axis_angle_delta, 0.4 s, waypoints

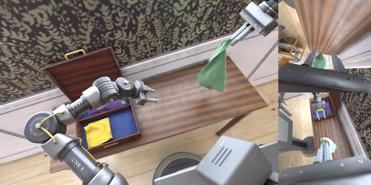R 486 -253 434, 1 61 -79, 100 -1 0, 2. L 487 74 199, 0 -67 -74, 100 -1 1, 49. Base. Camera 128 145 883, 51 -1 -86, -26 -95 -15

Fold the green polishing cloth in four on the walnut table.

right position: 0.0 0.0 0.0
left position: 0.0 0.0 0.0
